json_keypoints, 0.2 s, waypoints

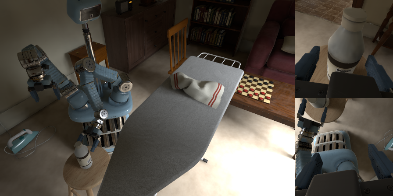R 424 -204 907, 0 0 -100, 0 -100 0, 94. L 532 -83 589, 80 -49 -34, -52 -85 0, 94. Camera 1224 158 1521, -74 15 -65, 20 98 0
{"right": {"points": [424.8, -204.0, 1027.1, 424.5, -146.8, 907.1, 424.5, -260.8, 907.0]}, "left": {"points": [435.8, -24.6, 630.3, 502.5, -131.8, 588.8, 561.8, -34.4, 589.3]}}

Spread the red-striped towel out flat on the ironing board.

{"right": {"points": [424.7, -203.7, 1027.2, 424.6, -146.8, 907.2, 424.6, -260.8, 907.2]}, "left": {"points": [417.0, -5.8, 677.3, 487.2, -109.0, 631.7, 543.1, -9.7, 635.7]}}
